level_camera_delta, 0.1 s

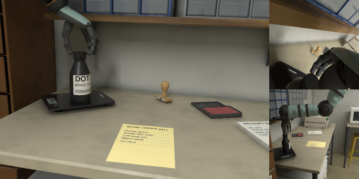R -172 86 796, 0 100 1, 94 -1 35, 41, tips 16 19 124, 23 73 125, 5 76 125, -14 78 122, -35 79 109. Base. Camera 1170, 1 25 97, 100 -4 0

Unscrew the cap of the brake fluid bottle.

R501502500498503500506t499496500i501505500m500502501r500500500l500500500 B500500500
